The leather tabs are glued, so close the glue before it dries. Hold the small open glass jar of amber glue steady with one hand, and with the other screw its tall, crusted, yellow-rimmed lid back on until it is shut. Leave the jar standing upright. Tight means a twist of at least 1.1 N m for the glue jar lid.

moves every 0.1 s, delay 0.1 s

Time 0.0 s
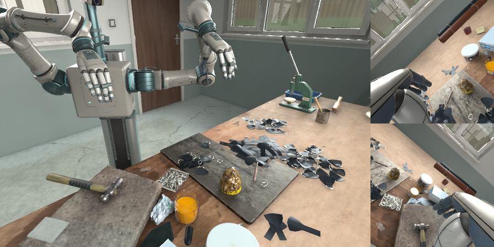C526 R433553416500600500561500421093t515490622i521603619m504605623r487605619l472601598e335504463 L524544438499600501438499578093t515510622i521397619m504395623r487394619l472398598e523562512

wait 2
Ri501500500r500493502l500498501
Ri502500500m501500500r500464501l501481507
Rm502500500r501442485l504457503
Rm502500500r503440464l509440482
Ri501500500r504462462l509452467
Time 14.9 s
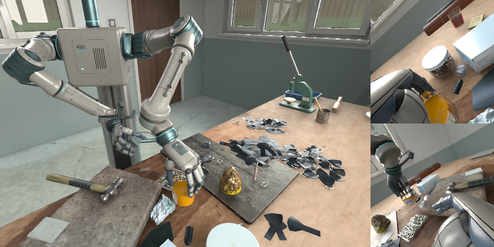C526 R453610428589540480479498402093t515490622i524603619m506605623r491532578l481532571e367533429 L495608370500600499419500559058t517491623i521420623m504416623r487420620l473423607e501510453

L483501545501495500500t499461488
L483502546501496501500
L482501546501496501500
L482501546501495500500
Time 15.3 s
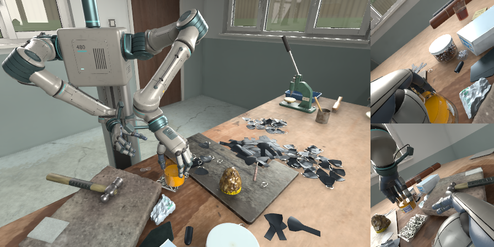C526 R453610428589541480479498402093t515490622i524603619m506605623r491532578l481532571e367534429 L488607389500600499416500554058t517491623i521420623m504416623r487420620l473423607e506506461

L483501546501495500500
L483501545501496500500t498461488
L483502545501496500500
L485508540501496500500e500502499
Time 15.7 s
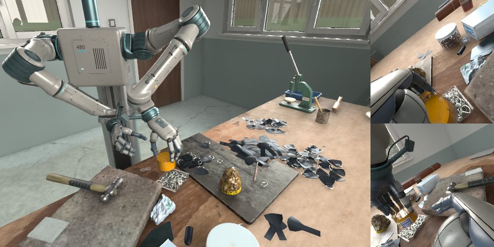C526 R453610428589540480479498402093t515490622i524603619m506605623r491532578l481532571e367534429 L480607408500600500413500548058t516491623i521420623m504416623r487420620l473423607e508503465

L489517530501497500500e498509492
Re496502499 L493524517
L497525507
L499522502
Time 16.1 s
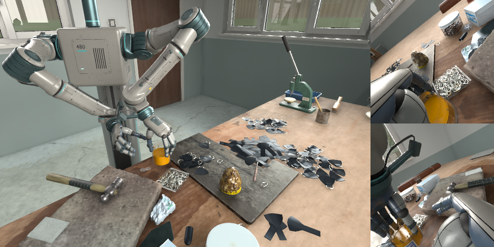C526 R453610428589541480479498402093t515490622i524603619m506605623r491532578l481532571e367534429 L474613421500600500411500545058t515491623i521420623m504416623r487420620l473423607e507506462

L500516500
L500509500
L500506501
hold
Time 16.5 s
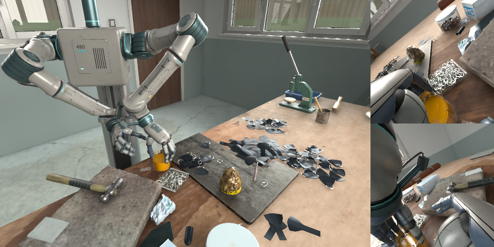C526 R453610428589540480479498402093t515490622i524603619m506605623r491532578l481532571e366534428 L474619422500600500411500545058t514490623i521420623m504415623r487419620l473423607e506509459

hold
L501504501t500480497i499512499m501509499r501504500
L501499501t501500500i500499500m501500500r501500500
R500500499 L501487501t500502500i500498500m500498500r500498500l500498500
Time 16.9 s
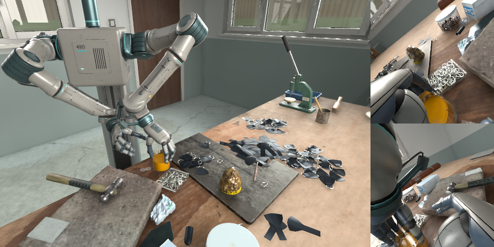C526 R453610428589540480479498402093t515490622i524603619m506605623r491532578l481532571e366534428 L474619422499600500411500545058t514490623i521419623m504415623r487419620l473423607e506509459

L501472500t500504500i500496500m500496500r500496500l500495499
L504459498499499500500t499509499i500490500m499490500r500490500l500485496
L511457495t500519498i500480497m500483500r500479499l500482494e514482532
L526468487500498499500i500482496m500485500r500480499l499481492e516490532
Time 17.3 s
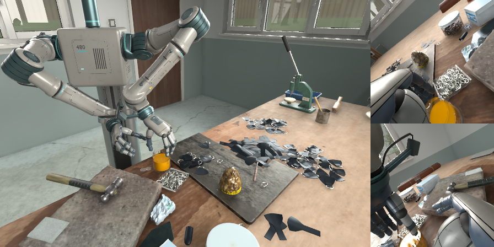C526 R453610428589540480479498402093t515490622i524603619m506605623r491532578l481532571e366534428 L475609421500600500410500544069t515496623i522414623m504410623r487414620l473417606e508503465

L539485480501496500500t501509499
L546496476501495500500t500501500
R502501499 L546499476500496500500
R508505497 L547499476499496499500
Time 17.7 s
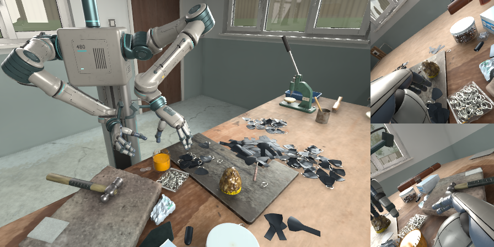C526 R453610428589541480479498402093t515490622i524603619m506605623r491532578l481532571e366534428 L490600414499600501408499540093t515511622i522396619m504395623r487394619l472398598e514501478

R516510494 L546499477499495499500
R522513493 L547500476500495499500e504509502
R524513492e505521505 L546500476500496500500
R524513492e502526506 L546500476499496500500
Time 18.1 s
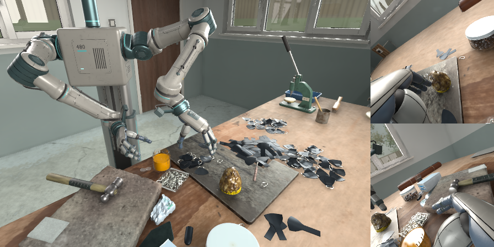C526 R459613426589540480479498402093t515490622i524603619m506605623r491532578l481532571e370538430 L510600405500600500406500534093t515510622i522396619m504395623r487394619l472398598e516505481

R522514491e503524507 L545499477499496499500
R522513492e506524509 L541499479500496499500
R521513493e504524510 L535501481500497499500
R517510496e502521509 L522510488499498499500
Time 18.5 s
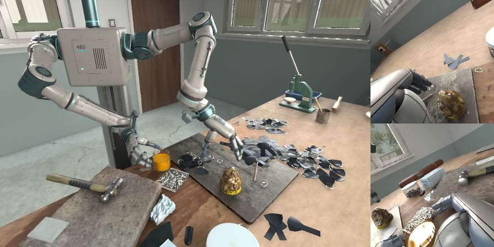C526 R470619423589540480479498402093t515490622i524603619m506605623r491532578l481532571e371549433 L529600395500600501404499528093t515510622i522396619m504395623r487394619l472398598e516508478

R513507497e502516507 L510516494
L502512499
R502501500
L499500500500500500500
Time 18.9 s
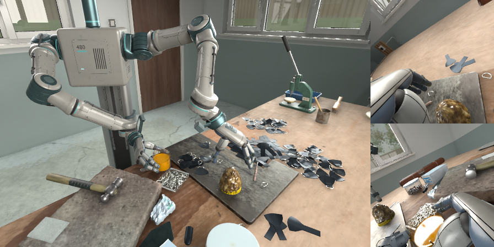C526 R475623422589541480479498402093t515490622i524603619m506605623r491532578l481532571e372556436 L536605392500600500403500526093t515510622i522396619m504395623r487394619l472398598e515511474

hold
hold
R500502499t500505500i500496501m500495500 L500513499t500494500i499505502m500505500r500506500l500504502
R500503498 L501526498
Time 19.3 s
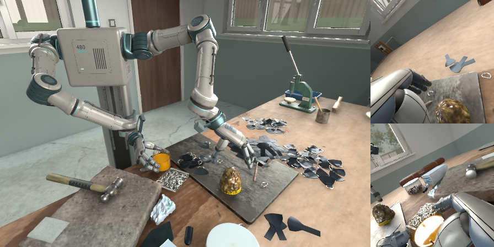C526 R475623422589541480479498402093t515490622i524603619m506605623r491532578l481532571e372556436 L536605392500600500403500526093t515510622i522396619m504395623r487394619l472398598e515511473

Rt500505500i500497501m500495500 L501533498t500495500r500505500
Rt500505500m500495500 L501534498i500501500m500499500r500503500l500502501
Rt500505500i500495502m500495500 L500532500t500492501i500504501m500502500
Rt500505501i500501500m500498500r500499499 L500527500t500499500i500501501r500501500l500499500
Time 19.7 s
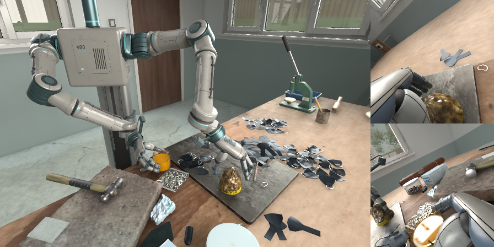C526 R475623421589541480479498402088t515496622i524600620m506599623r491532578l481532571e373556437 L536618392500600501403500526089t515504622i521401620m504399623r487401619l472402600e513516467

Rt500518500i499494501m500491500r500499496l501500497 L500520500t500494501i500503501m500502500l500500501
Rt500502500i500499500m500499500r500500499l501500500 L500513500t500503500i500499500m500501500
Rt500511500i500493502m500493500r500499498l501500499 L500507500
Rt500492499i501500500m500503500r500500501l500500502 L500505501
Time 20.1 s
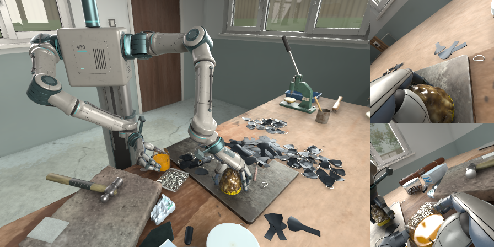C526 R475623421589541480479498402071t515508623i523595621m506592623r491531576l482532569e373556437 L536627391500600500403500526083t514500622i521404621m504401623r487402619l472403601e511520463

Rr500500501 Lt502504499
Rt500491499
Rt500496500 Lt502504499
Rt500499500 Lt502504500
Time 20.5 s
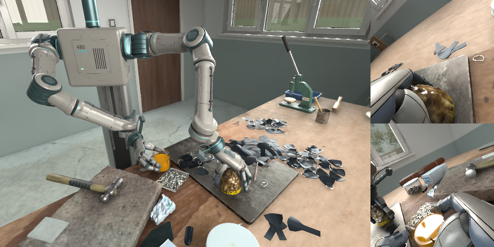C526 R475623421589541480479498402079t515501622i524595622m506594623r491531578l481532571e373557437 L536627391499600500403499526084t514501622i521402621m504401623r487402619l472403601e511520463

Rt500504500i499498500m500498500r500500499l501500500 L499503501t501494501i500503501m500501500r500504500l500503501
R500499500t500509500i499496501m500496500r500499496l501500497 L500500501t501479501i500510502m500506500
Rt500502500i500499500m500499500r500500499l501501500 L500499501t502465497i500517502m500510500l500502501
R500499499t500497500i500501500m500501500r500500501 Lt502463495i500518502m500511500
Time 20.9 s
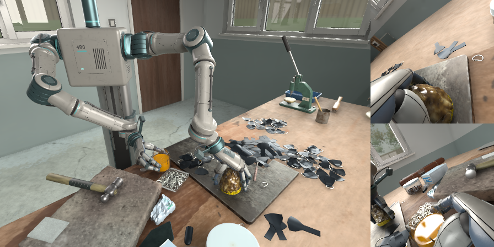C526 R475623421589541480479498402075t515504622i523593622m506593623r491531577l482532570e372556437 L536627392499600500404499526079t515498622i521406622m504403623r487405619l472405602e511520463

Lt502477496m500509500r500507500l500506502
Lt501489499i499512502m500506500r500509500l500507503
Rt500499500 Lt500498500i499507501m500503500r500507500
Rt500505500i500495501m500495500 Lt501488498i499511501m501503499
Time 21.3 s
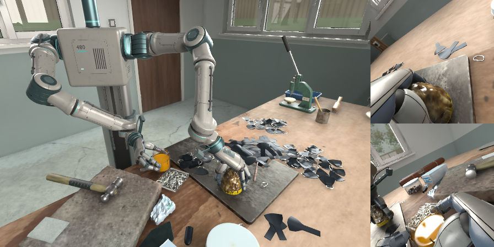C526 R475623421589541480479498402078t515501622i524594622m506594623r491531578l482533570e372556436 L536627392500600500403500526065t515489622i521409622m504409623r487411619l472410604e511520463

Rt500505500 Lt502473495i499517501m501506499
Ri501500500 Lt503463490i499523500m501509499
Rt500503500i500502500m500495500
Rt500503500m500495500 Lt503463489i499526500m500512499r500503500l500503501
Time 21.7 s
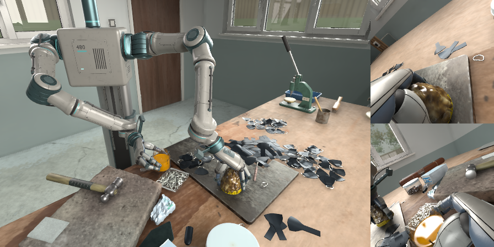C526 R475623421589541480479498402070t515505622i524591623m506589623r491531578l482533570e372556436 L536627392500600500403500526064t515489622i521410623m504410623r487414619l472413605e511520463

Rt500503500m500495500 Lt503464490i499527500m500513499
Rt500505500i500496501r500500499
Rt501520498i499488501m500489498r500499496l501499498
Rt502534493i499481501m500482496l501499496 Lt503463489r500506500
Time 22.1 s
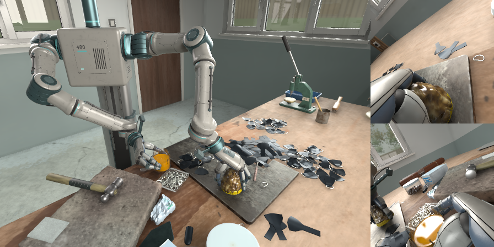C526 R475623421589541480479498402067t515507622i524592622m506586623r491531578l482533570e372556436 L536627392500600500403500526064t515488622i521409622m503410623r487416619l472415606e511520463

Rt503539491i499482501m500479496r500499496l502499496
Rt503541489i499482500m500477495r500499496l502499496
Rr500499496l502500496 Lr501502500
R501500500r500499496l501499496
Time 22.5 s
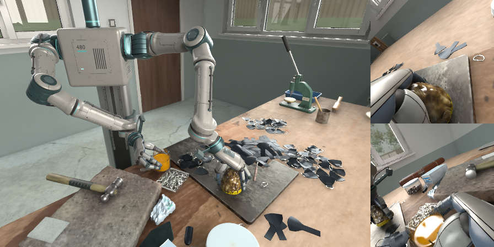C526 R475623421589541480479498402062t515509622i523587623m506585623r492530574l483531565e372556436 L536627392500600500403500526063t515488622i521410623m503410623r487417620l472416606e511520463

Rr500499496l501499496
Rm499478495r500499496l500499496
Rr500499496 L500493500
Rr500499496 L500480500
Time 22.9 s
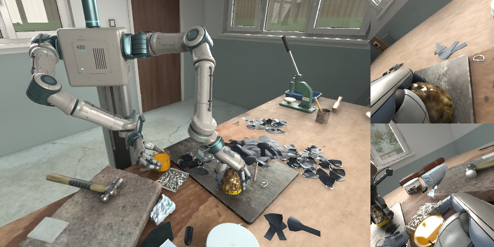C526 R475623421589541480479498402062t516509623i523586623m506585623r492529570l484530560e372556436 L536627392500600500403500526063t515488622i521410623m503410623r487417620l472416606e511520463

Rr500500496l500501499 L500466500
L499456502
L490456506500498500500
Rt502540488r500500497l501500500 L477466513500496500500
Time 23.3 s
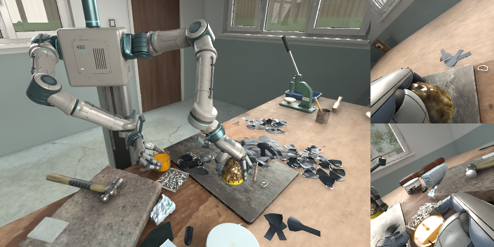C526 R475623421589541480479498402062t516509623i523586623m506585623r492528566l483531557e372556436 L536614392500600500403500526063t515488622i521410623m503410623r487417620l472416606e514513469

L465478518501494501500e502485512
L459491522501493501500e500490506
L456499524501492500500e497492499
L455502524501492500500e494492493
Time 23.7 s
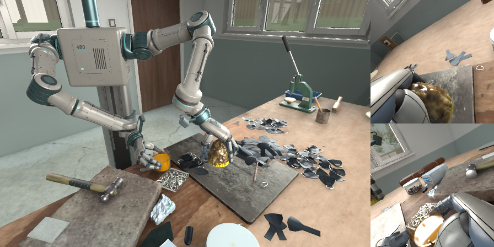C526 R476623421589541480479498402062t516509623i523586623m506585623r492528565l483531557e372556436 L522603398500600499402500519063t515488622i521410623m503410623r487417620l472416606e515507475

L454501524501493500500
L454501524501493501500
L453501524500492501500
L453501524500492501500
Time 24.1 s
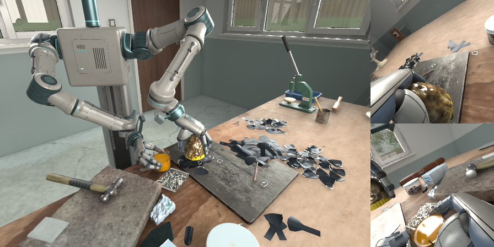C526 R475623421589541480479498402062t516509623i523586623m506585623r492528565l483531557e373556437 L503603408500600500400500508063t515488622i521410623m503410623r487417620l472416606e512503471

L455501524501492500500
L457501523501493500500
L461504521501494501500
L469507516501495501500
